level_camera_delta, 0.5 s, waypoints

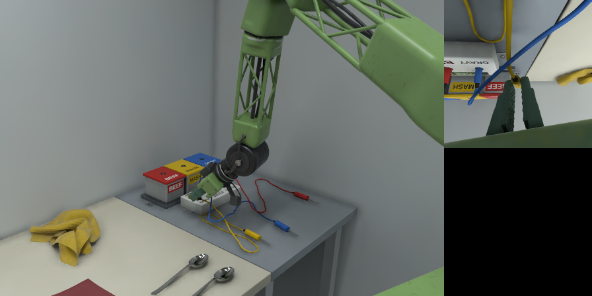R -69 586 1215, -61 69 39, -41 15 -90, 12. Base. Camera 662, 1 34 94, 100 -3 0

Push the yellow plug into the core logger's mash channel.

R508441512533464481488 B500500500
